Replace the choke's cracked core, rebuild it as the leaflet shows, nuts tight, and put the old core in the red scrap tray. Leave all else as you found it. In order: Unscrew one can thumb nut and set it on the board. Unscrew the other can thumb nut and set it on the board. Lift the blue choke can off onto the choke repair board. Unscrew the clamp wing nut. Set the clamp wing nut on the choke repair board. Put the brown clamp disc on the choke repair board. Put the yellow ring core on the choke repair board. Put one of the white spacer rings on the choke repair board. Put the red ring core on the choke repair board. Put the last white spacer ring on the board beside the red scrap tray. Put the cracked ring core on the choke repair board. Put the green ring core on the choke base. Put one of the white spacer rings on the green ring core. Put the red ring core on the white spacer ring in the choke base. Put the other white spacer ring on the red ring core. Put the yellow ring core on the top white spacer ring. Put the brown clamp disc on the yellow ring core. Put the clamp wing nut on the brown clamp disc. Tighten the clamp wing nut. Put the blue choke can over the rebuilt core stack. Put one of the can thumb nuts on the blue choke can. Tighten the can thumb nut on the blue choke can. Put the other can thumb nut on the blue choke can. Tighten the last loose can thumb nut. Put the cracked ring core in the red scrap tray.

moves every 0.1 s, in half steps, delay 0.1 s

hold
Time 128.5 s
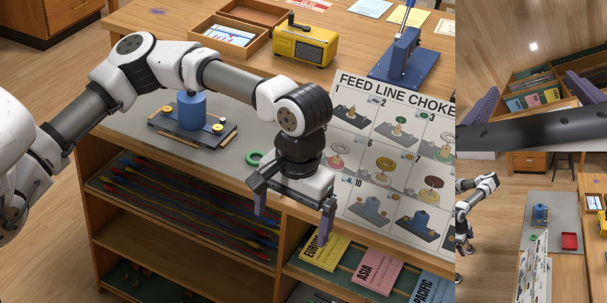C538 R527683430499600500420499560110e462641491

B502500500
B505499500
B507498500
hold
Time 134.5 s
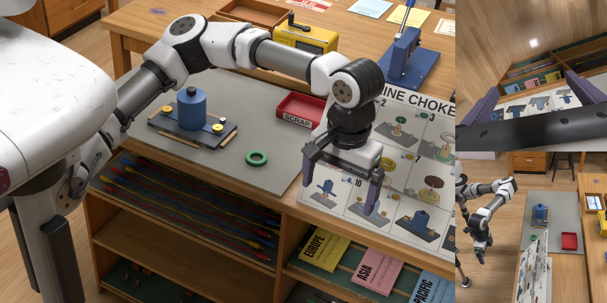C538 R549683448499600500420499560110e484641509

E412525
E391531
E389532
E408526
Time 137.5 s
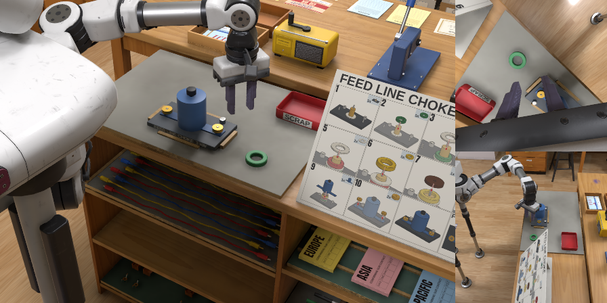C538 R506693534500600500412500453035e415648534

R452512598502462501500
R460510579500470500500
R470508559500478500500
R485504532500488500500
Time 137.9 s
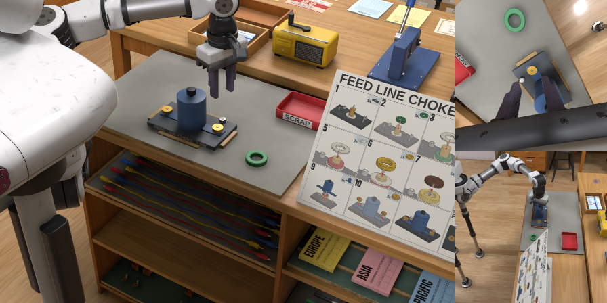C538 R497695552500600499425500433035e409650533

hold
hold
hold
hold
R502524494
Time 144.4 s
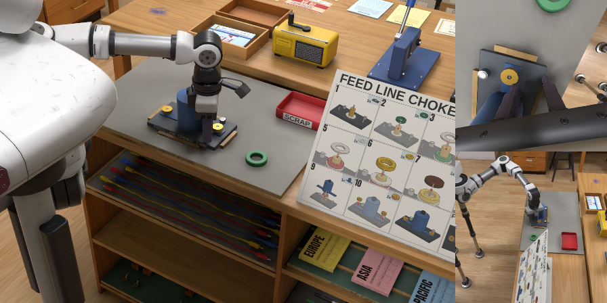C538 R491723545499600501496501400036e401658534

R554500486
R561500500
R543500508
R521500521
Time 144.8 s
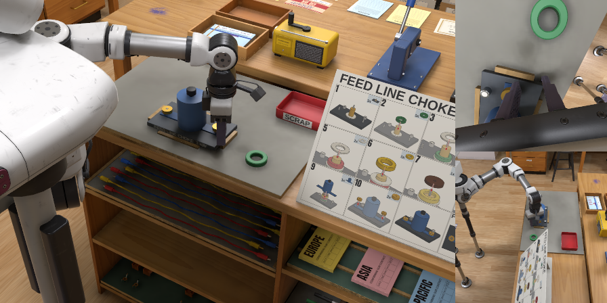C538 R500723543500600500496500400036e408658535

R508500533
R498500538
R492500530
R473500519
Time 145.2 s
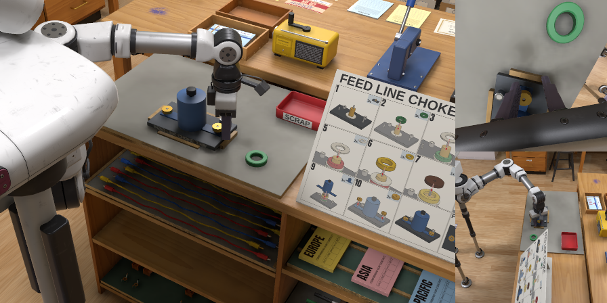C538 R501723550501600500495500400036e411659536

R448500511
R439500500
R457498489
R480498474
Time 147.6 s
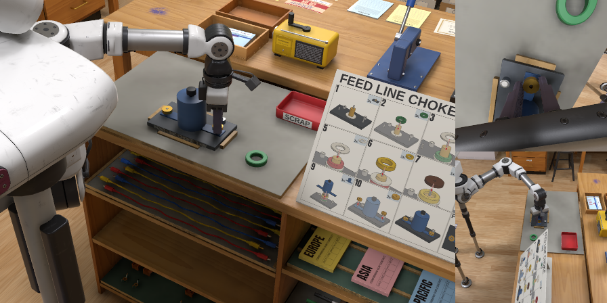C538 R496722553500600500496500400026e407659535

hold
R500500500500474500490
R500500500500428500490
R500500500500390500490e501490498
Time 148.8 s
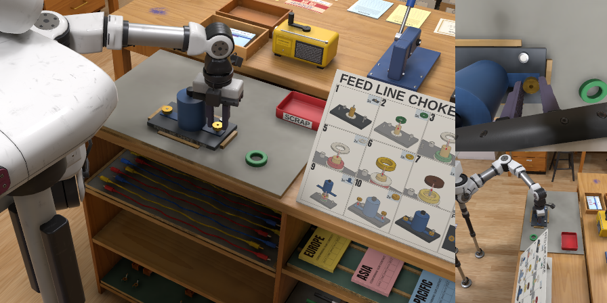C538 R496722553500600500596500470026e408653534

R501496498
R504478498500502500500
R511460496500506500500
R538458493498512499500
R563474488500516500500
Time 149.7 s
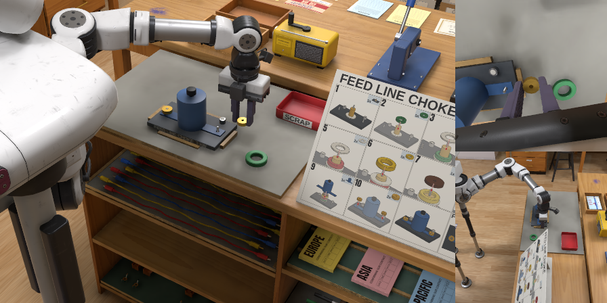C538 R514719550500600500589500454026e425653536

R517558496501512498500
R506542500501506498510
R500522500
R500510500
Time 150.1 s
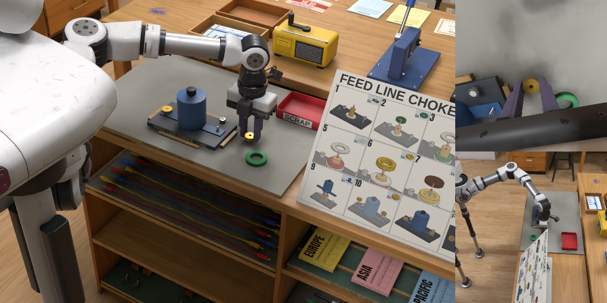C538 R516728550500600500586500449028e427658537

hold
R500502500
hold
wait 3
R500470500500520500500
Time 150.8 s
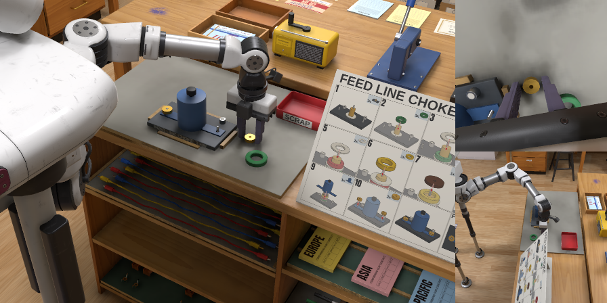C538 R516728550500600500586500449036e427658537

R500438500500542500500
R500414500500572500500
R497410500502594501500
R490408505502608501500
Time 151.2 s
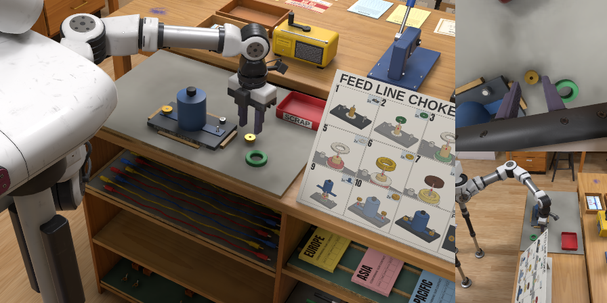C538 R516716550500600500563500422036e426653536

R479410509502610501500
R460422518499610502500
R441438525499610502500
R424462532500610500500e439514500
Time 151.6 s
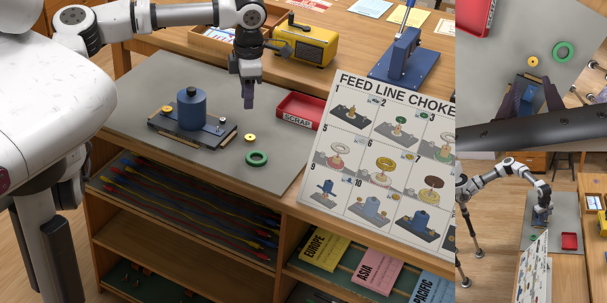C538 R510699552500600500491500400036e420649535

R416482536502610501500
R413496539502610501500
R413498539502610501500
R412500537499610502500e429502484
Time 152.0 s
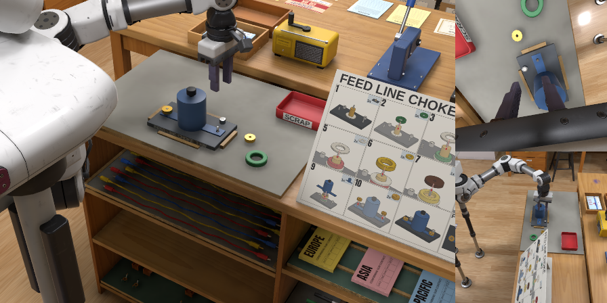C538 R494695559500600500425501434036e406654534

R412500537500610503500e436496482
R411504539502610501500e436506482
R415510537502610501500e437500477
R422522535500606500500e445502478
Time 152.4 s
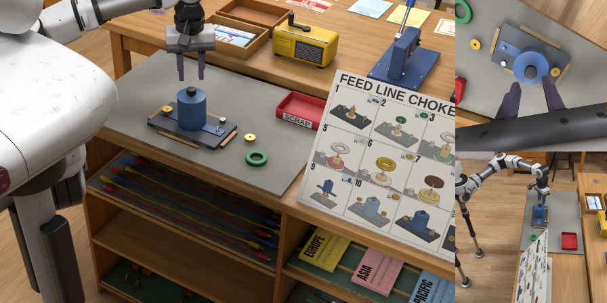C538 R476695567500600500400500505036e392654530

R434536527502596501500
R456558517502574501500
R479576509502550501500
R495586503499526502500
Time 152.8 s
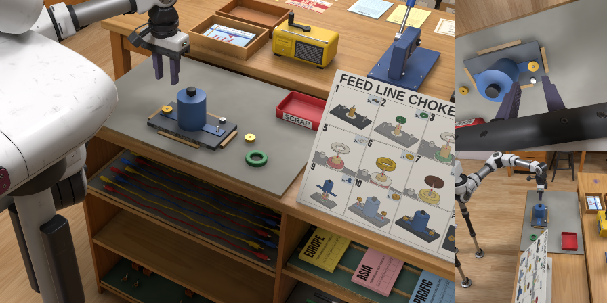C538 R464704572500600500421500561036e385660528

R500588500
R501576498
R500558500
R499532502
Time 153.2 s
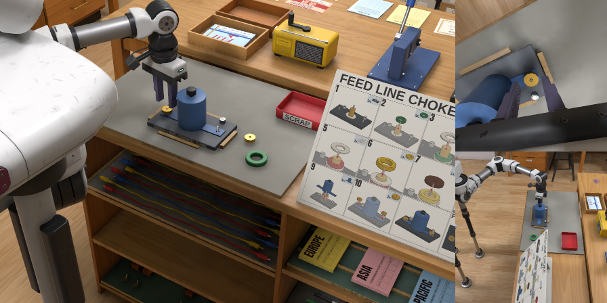C538 R464721572500600499425500566036e384668528

R500512500
hold
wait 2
R500500500500500500497
R501498498501500498477
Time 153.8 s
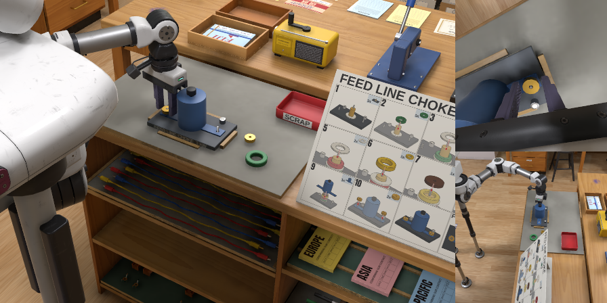C538 R464723572500600500425500566036e384669528

hold
R500500500
hold
R500500500499492502490
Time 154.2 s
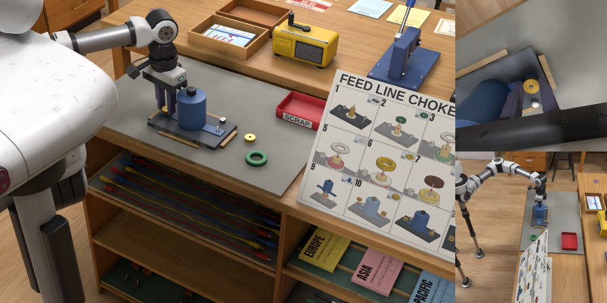C538 R464723572500600500425500566025e384669528

R500500500499456502490
R500500500500416500500
R500502500500392500500
R500502500500396500500
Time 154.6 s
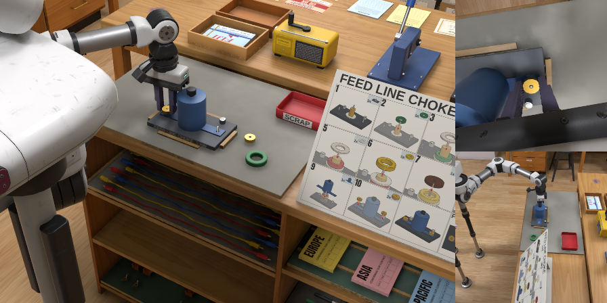C538 R464723572500600500403500524025e384667528

R499502502500432500500
R499502502500472500500
hold
hold
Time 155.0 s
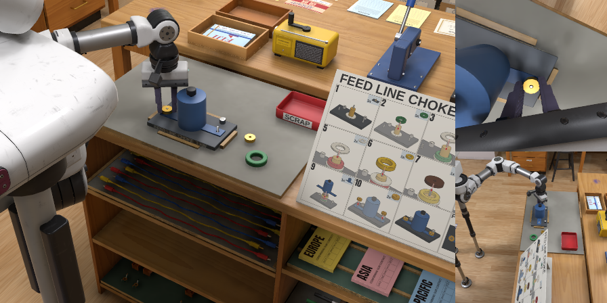C538 R464723572500600500400500494025e384667528

hold
R499502502500500500500
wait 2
R499502502500452500500
R499502502500404500500
R499502502500378500500
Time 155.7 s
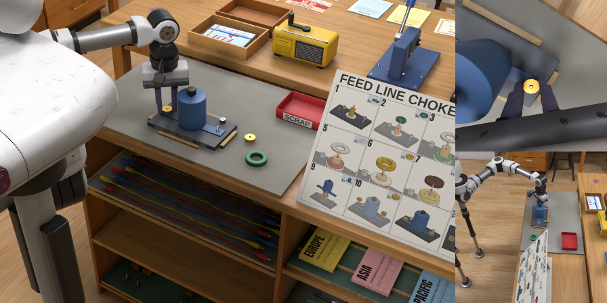C538 R464723572500600500407500463025e385666528

R497502500500384500511
R497502500500424500500
R497502500500468500500
hold
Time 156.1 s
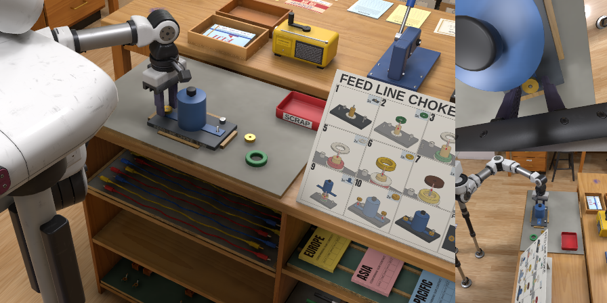C538 R464723572500600500440500420036e384665528

R501498498
R509498487
R511500478e496508499
R491500495
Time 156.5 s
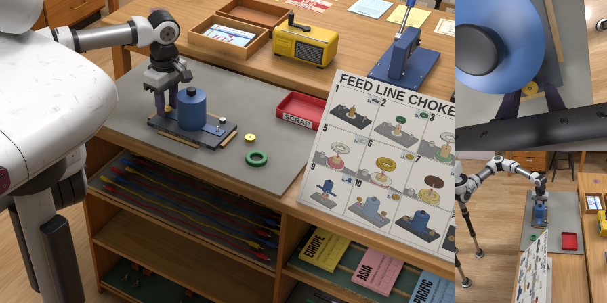C538 R465723570500600500440500420036e384665528

R463500518
R453500520
R462500504
R469502481
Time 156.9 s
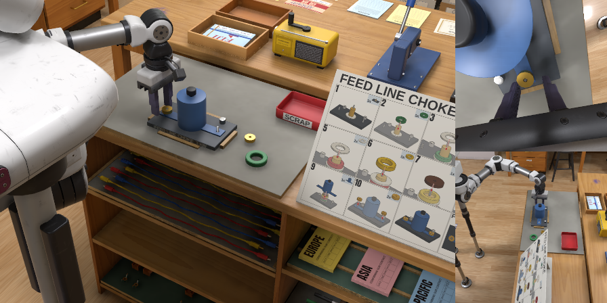C538 R459723573500600501441501420037e381666526

R471500467
R483500461
R501500469
R525500466
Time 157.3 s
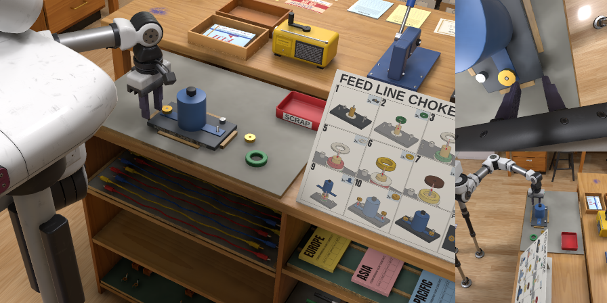C538 R455723567499600501441500419036e376665523

R546500463
R549500474
R536502495
R528502516
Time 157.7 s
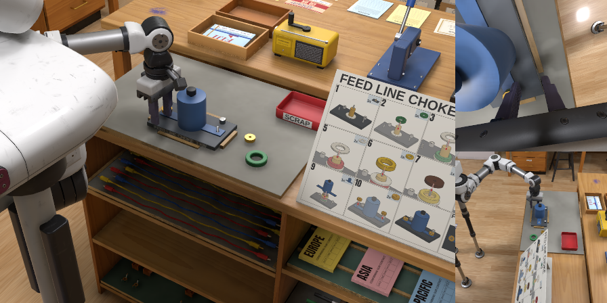C538 R463723562499600500441500420036e380665525

R523500528
R515500532
R501500530
R475500532
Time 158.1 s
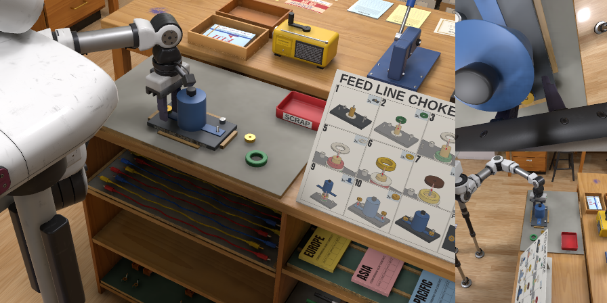C538 R466723567500600500440500420036e384665528

R456500536
R452500525
R462500504
R469500481
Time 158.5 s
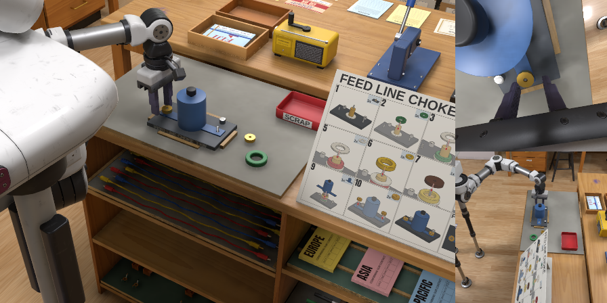C538 R459723573500600501441501420037e381665526

R471500467
R483500461
R499500467
R526500464
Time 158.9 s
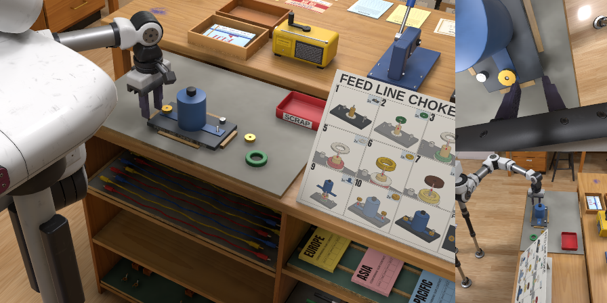C538 R455722567499600501441500419036e376664523

R546500463
R549502474
R536502495
R529502515500500497500
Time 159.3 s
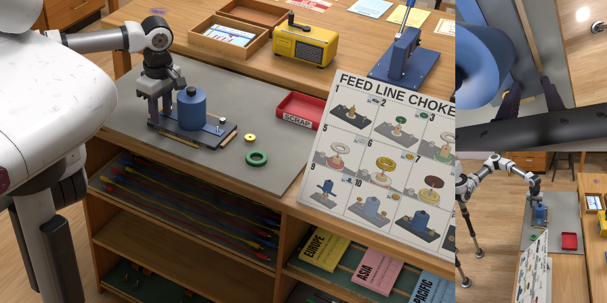C538 R463722562499600500441500420036e380664525

R526500528
R516500530
R499500528
R475500532
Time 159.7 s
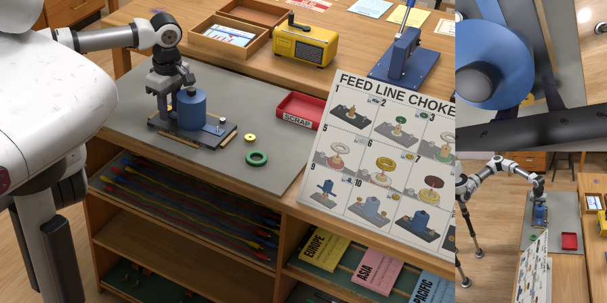C538 R466722567500600500440500420036e384664528

R454500537
R452500525
R462500504
R470500479
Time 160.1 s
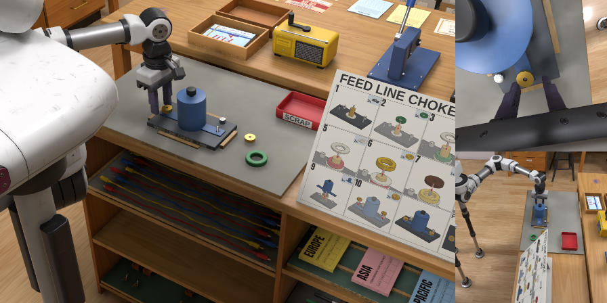C538 R459722573501600501441501419037e380665526

R472500465
R485500463
R501500469
R527500465
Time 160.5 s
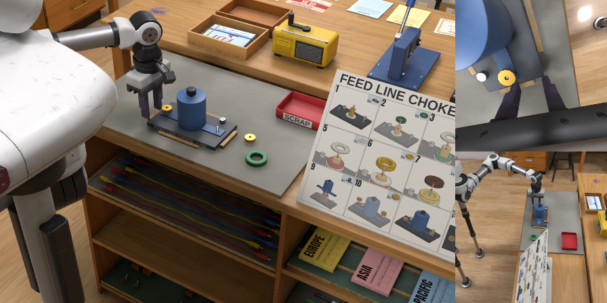C538 R455722567500600501441501419036e375664522

R547500461
R551500472
R538500493
R529500515
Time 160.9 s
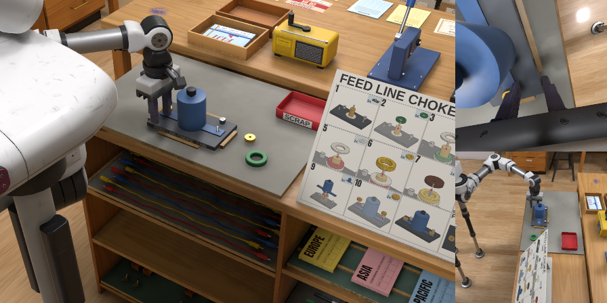C538 R463722562500600500441500419036e380663525

R525500527
R515500529
R501500527
R477500533e496510499
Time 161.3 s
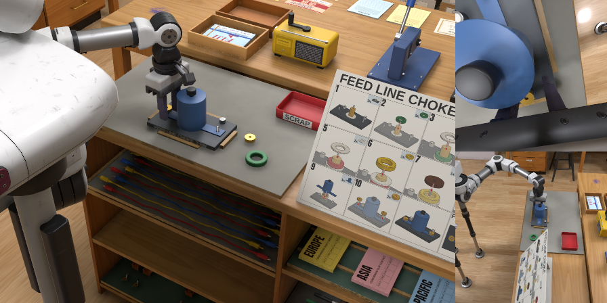C538 R466722567500600500441500420036e384664528

R460500537
R478502523
R510500504500500500476
R522500496
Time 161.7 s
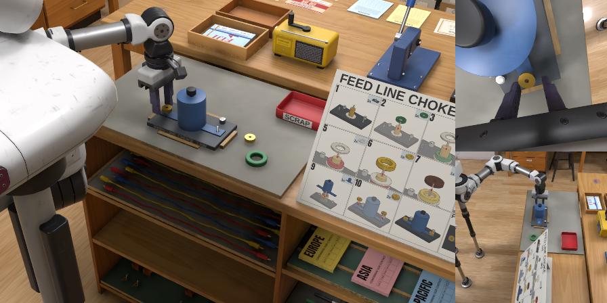C538 R463722572501600500441500420036e383665527

hold
R500500500
hold
hold
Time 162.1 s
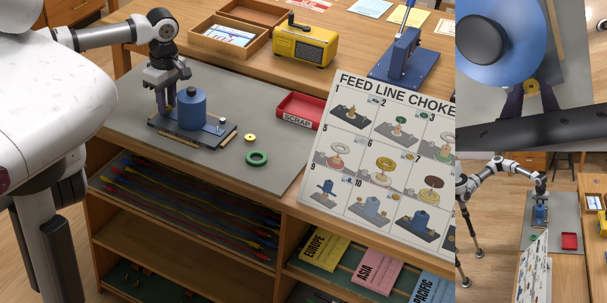C538 R464722572500600500441500420026e384665528

R500500500500492500490
R500500500500454500490
R500500500500410500490
R500500500500386500500
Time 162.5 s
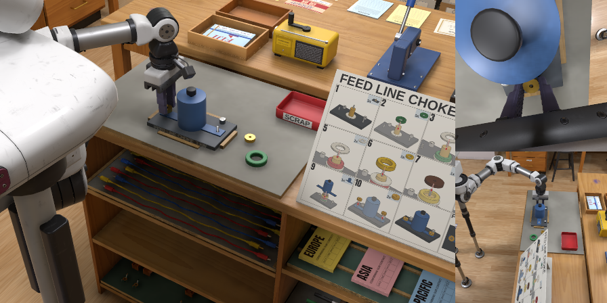C538 R464722572500600500468500405025e384664528

R500500500500382500500
R500500500498380499500
R500498500498380499500
R500496500498380499500
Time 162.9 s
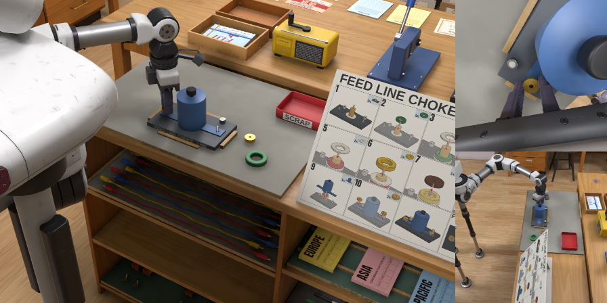C538 R464722572500600500548500412025e385661528

R501496498500388500500
R500496497500426500500
R500498497500470500500
hold
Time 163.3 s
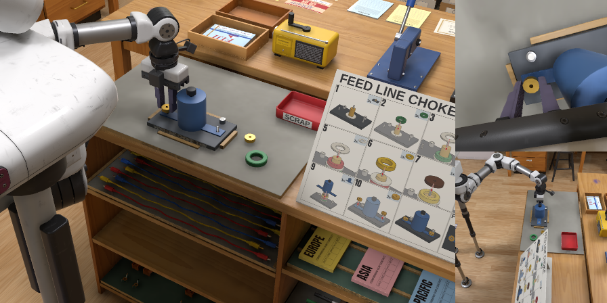C538 R464722572500600501586500450025e385659527

hold
R499478502
R493458508
R477456530
R458474551
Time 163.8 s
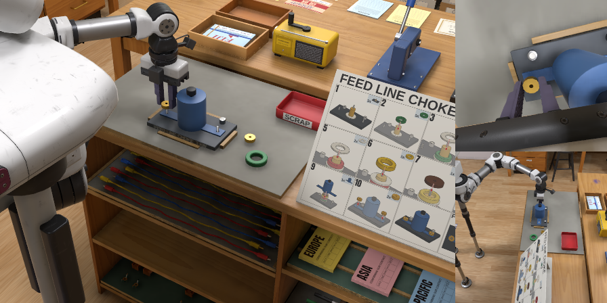C538 R463716573500600500586500449025e385656527

R448498566
R449518565
R461544548
R475562532
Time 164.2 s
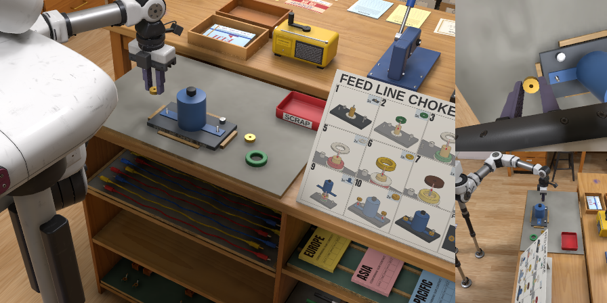C538 R453717585500600500586500449025e384659527

R490558515
R496544505502500501510
R500522500
R500510500500500500500
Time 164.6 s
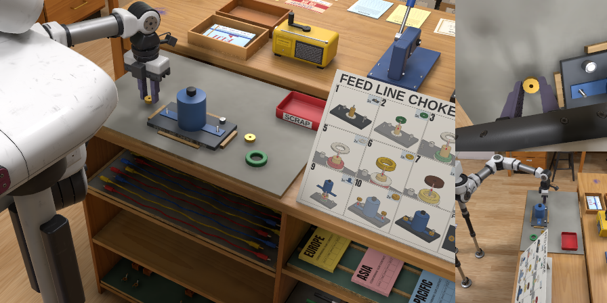C538 R451727588500600500586500449025e384664527

R500502500
hold
hold
hold
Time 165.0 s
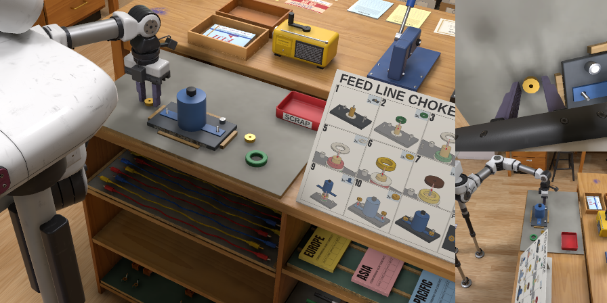C538 R451728588500600500586500449035e384664527

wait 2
R500468500500500500505
R500436500
R500404500e504460495
R503396497
